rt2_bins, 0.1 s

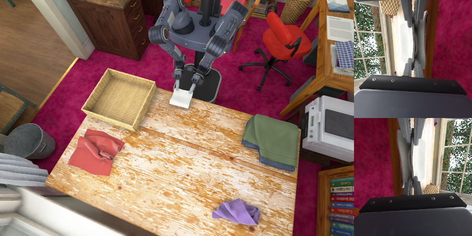R 480 -48 785, 90 21 -38, 37 7 93, 4. L 478 51 786, 91 -19 -38, -37 8 -93, 6. Base. Camera 1133 221 1837, -38 -17 -91, -33 94 -4

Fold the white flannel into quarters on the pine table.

0 127 128 127 128 128 128 252 127 128 128 128 126 128 238 128 128 128
